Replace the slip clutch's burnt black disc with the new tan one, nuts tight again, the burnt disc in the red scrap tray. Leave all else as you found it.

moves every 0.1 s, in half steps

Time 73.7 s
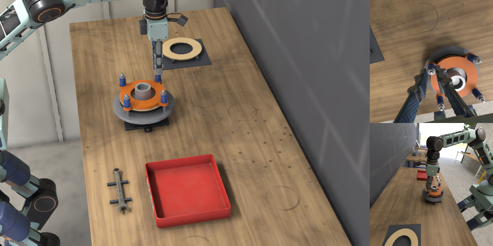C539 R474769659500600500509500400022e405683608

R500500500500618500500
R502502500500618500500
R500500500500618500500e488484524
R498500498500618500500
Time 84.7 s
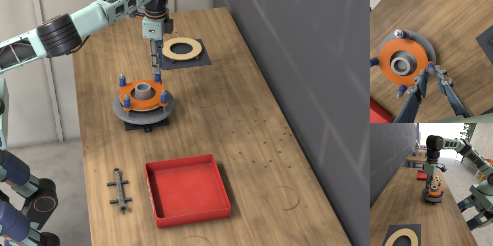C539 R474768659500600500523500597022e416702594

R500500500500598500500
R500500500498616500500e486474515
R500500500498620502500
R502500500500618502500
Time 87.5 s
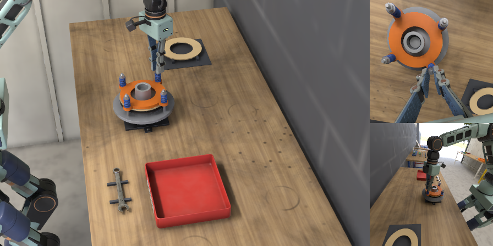C539 R474768660500600500436500577013e398675624

R502498498500492500500
R500498500500452500495
R500498500500410500504e508506478
R500498500500394500500
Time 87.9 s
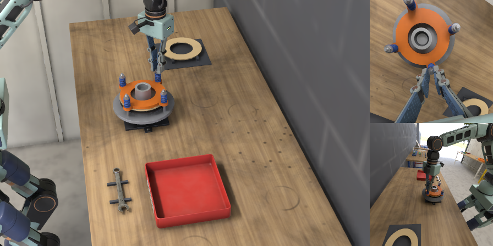C539 R474768660500600500413500550012e399676622

R500498500502390500500
R500498500502388500500e511510472
R500498500502388500500
R500498500500390500500
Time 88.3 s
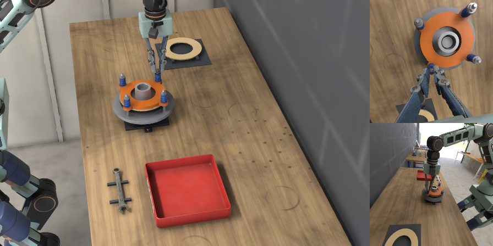C539 R474768659500600500405500469012e401678616

R500498500500388500500
R500498500502390500500e515516471
R500498500502388500500
R500498500502388500500
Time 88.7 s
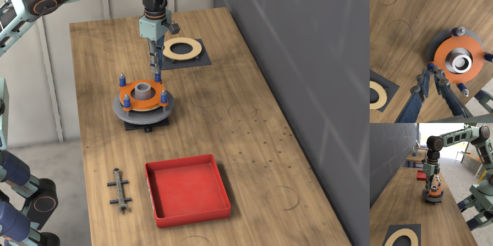C539 R474768659500600500461500408012e403681611

R500496500500388500500e516520475
R500496502500390500500
R500496502502388500500
R500496502502390500500e516522475
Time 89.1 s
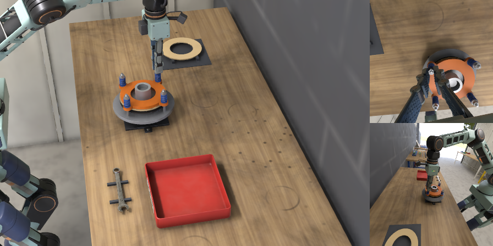C539 R474768659500600500543500410013e406685605

R500496502500388500500
R500496502502390500500
R500496502502388500500e514526477
R500498502502388498500
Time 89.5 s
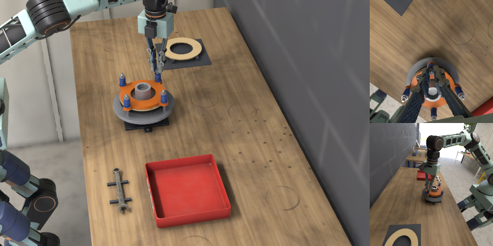C539 R474768659500600500596500473013e410691601

R500498500500388500500
R500500500500388500500e515530483
R500502500500388500500
R500500500502388500500
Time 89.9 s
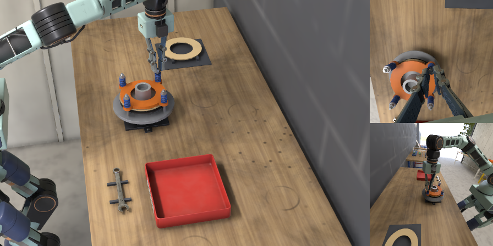C539 R474768659500600500584500554012e413696597

R500500502502396500500e514526485
R500500502500436498500
R500500500500476498500
hold
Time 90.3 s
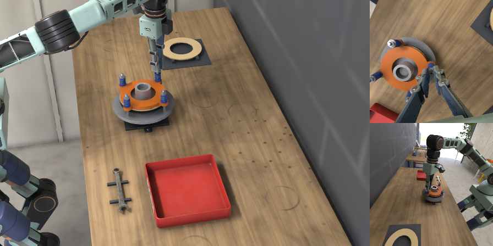C539 R474768659500600500547500588012e414700595

hold
R500490502500502500490
R500478500
R500474500
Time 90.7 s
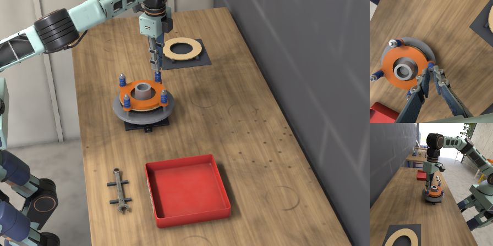C539 R474765659500600500548500588012e414699595

R501478492500506500500
R499486458500536502500
R496492419500572502500e465478451
R494494397500590500500e453474441
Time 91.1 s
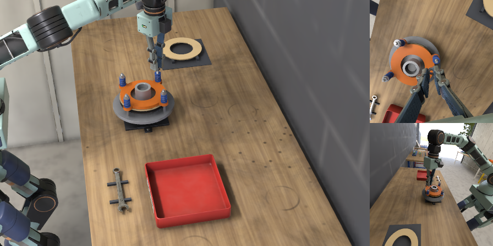C539 R474762650500600500570500571012e409695590

R493496392500596502500e448468446
R493498392500598502500e447468455
R493500390498600502500e446468461
R493500392498598502500e450472470
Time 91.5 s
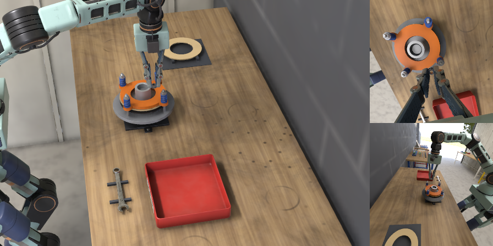C539 R472761626500600501600500504012e398688579

R494502396498598500500e453474476
R493518406498598500500
R495538426498598502500
R499570458500594502500
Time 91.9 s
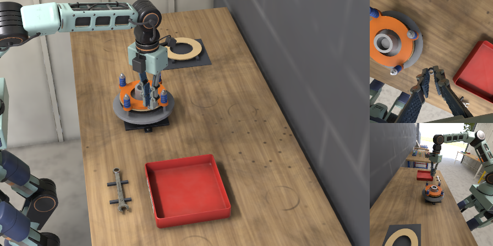C539 R470766606500600500576500435012e389683576

R499598482500594500500e511508502
R499614496498594500500e521516506
R500612500498588500500e528518509
R498586502500560498500
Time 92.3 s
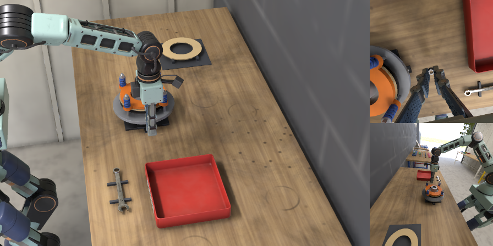C539 R470789603499600500516500401012e394686577

R498554500500528498500
R498528500
R500516502500502500500
hold
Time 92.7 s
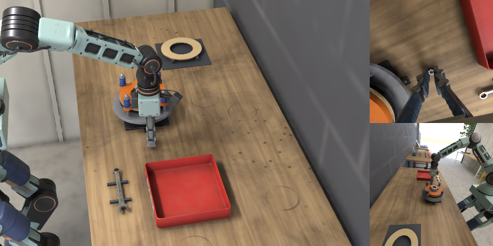C539 R470797604500600500503500400012e397688578

hold
R500500500
hold
hold
R500504500
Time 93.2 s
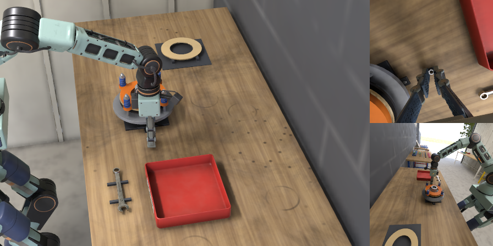C539 R470798604500600500503500400012e397688578

R500508500
R500510500
R500508500
R500500500
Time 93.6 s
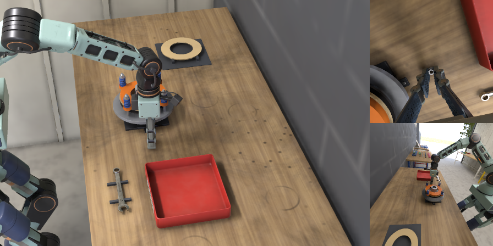C539 R470799603500600500503500400012e397689578

hold
hold
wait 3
R500500500500500500513
hold
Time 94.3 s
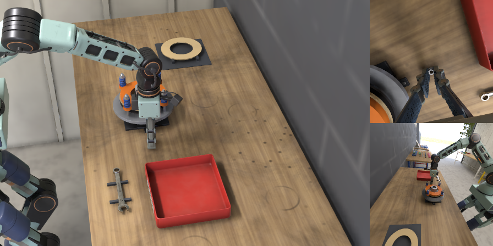C539 R470799603500600500503500400012e397689578

hold
hold
hold
hold
R500480500
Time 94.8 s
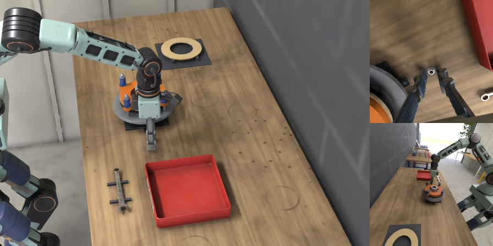C539 R470799603500600500503500400025e397689578

R500454500
R500420500
R502394498
R502382500e466466512
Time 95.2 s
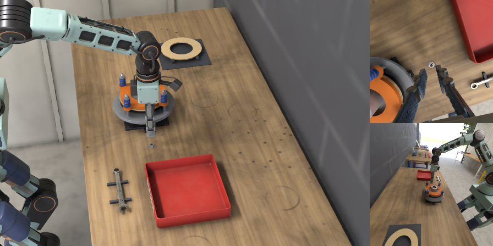C539 R470783603501600500503500400025e392682580

R498388502500504502500e470470513
R490414510500524502500e474468523
R480442524500548502500e473466531
R473468533500574502500e472464539
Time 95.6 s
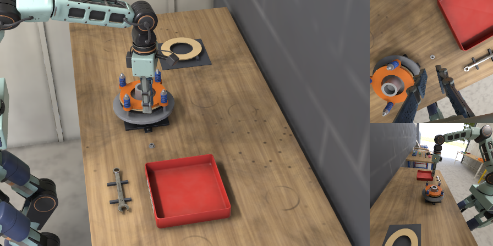C539 R468763606500600500485500401025e385675585

R468486538500592502500e472464548
R463496543498600502500e472466550
R463498545498602500500e472468548
R463500543500600500500
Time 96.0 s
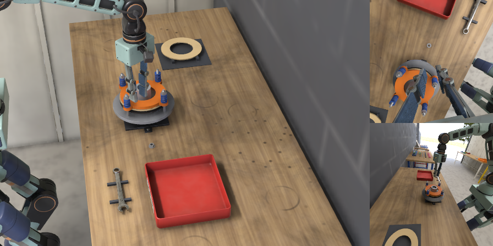C539 R460761615500600500422500437025e379667596

R463500541500600502500
R467504540500598502500
R470510538500594500500
R478522524500560500500e491494516
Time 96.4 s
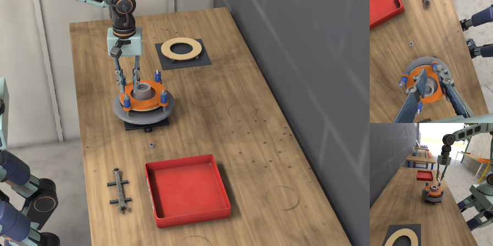C539 R453762624500600500400500506025e373662606

R488532512500524500500e506502497
R497532505e511506494
R498526502
hold
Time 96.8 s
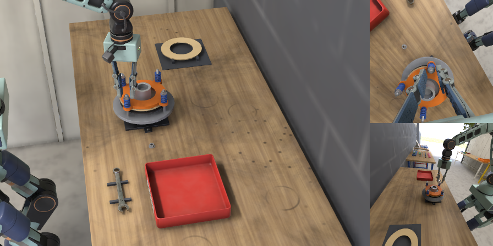C539 R451769626500600500401500517025e375663605

hold
R500500500
hold
R500500500500500500484
hold
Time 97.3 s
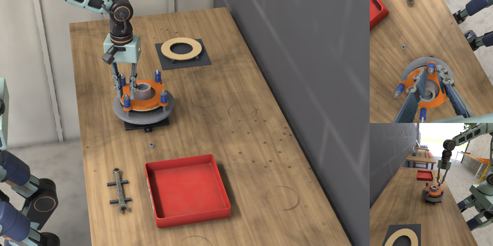C539 R451769626500600500401500516024e375663605

R500500500
hold
R500500500500500500495
hold
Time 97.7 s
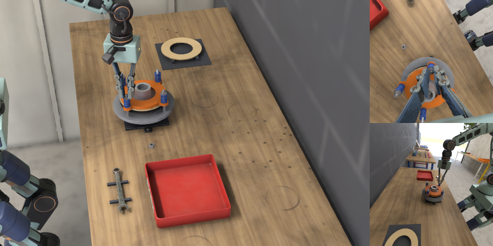C539 R451769626500600500401500516012e375663605

hold
R500500500500500500504
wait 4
R500500500500450500500
R500500500502402500500
R500500500502384500500e507508470
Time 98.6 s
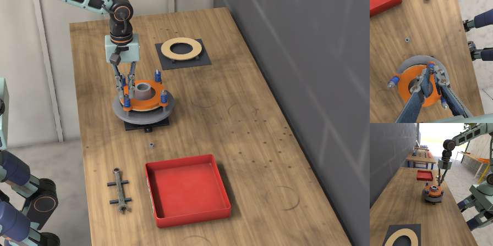C539 R451769626500600500402500480012e375663603

R500500500500384500500
R500500502500384500500
R500500502502384500500e508514464
R500498502502384500500
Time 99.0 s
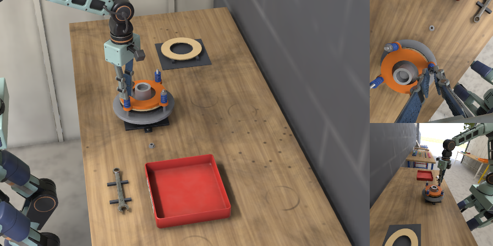C539 R451769626500600500454500411012e376666596

R500498502502386500500e511520457
R500498502502382500500
R500498502502384500500e512526453
R500498502502384498500
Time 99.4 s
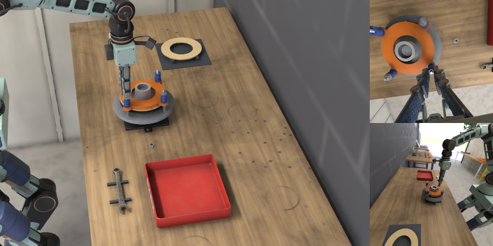C539 R451769626500600500539500408012e379670587

R500498502502386498500e516532451
R500498502502386500500
R500498502502384500500
R500500502502384498500e520544452
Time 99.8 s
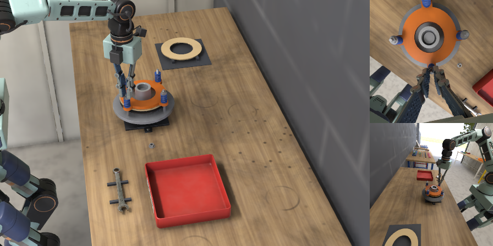C539 R451769626500600500596500471012e382678577

R500500502502384498500
R500500502500386500500e523548459
R500500502500386500500
R500500502502384500500
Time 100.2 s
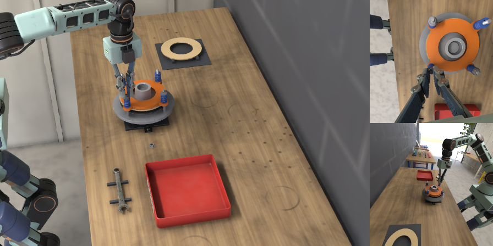C539 R451769626500600499583501555011e387688568

R500500502502392500511e521550468
R500500502502432498500
hold
R500502500
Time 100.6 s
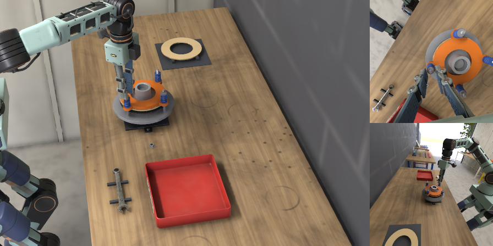C539 R451769626501600500545500589022e390694563

R500502500500500502500
hold
hold
hold
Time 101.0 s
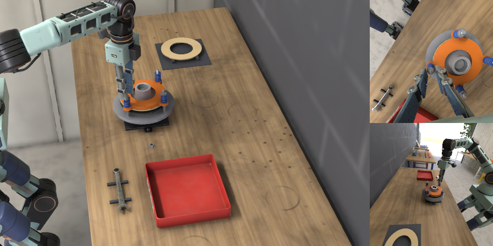C539 R451769626500600500545500590022e390695564

R500500500500550500500
R500500500500600500500e482458524
R500498500500618500500
R500500500500616502500
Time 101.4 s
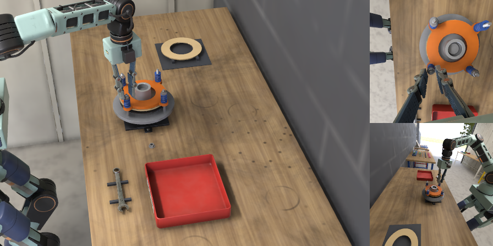C539 R451769626500600500592500539022e387687568

R500500500500616502500e480454538
R500500500500616502500
R500500500500618502500
R500500500498614500500e480462546
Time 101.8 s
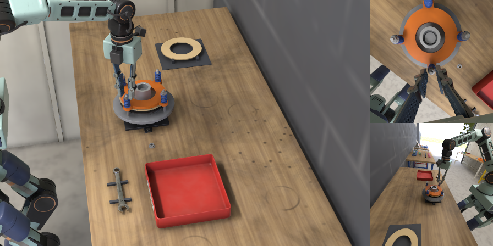C539 R451769626500600500588500453022e382677577

R500500500498616500500
R500500500500618502500
R500498500500616502500e486472545
R500500500500618500500
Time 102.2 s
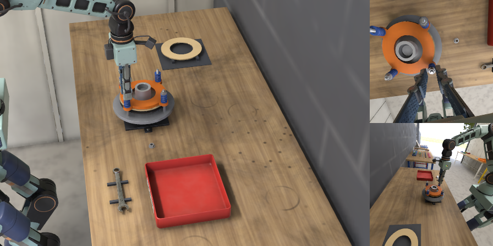C539 R451769626500600500519500402022e378670588

R500500500500616500500e489478541
R500500500498618502500
R500502498498618502500
R500500500500616500500e490488534
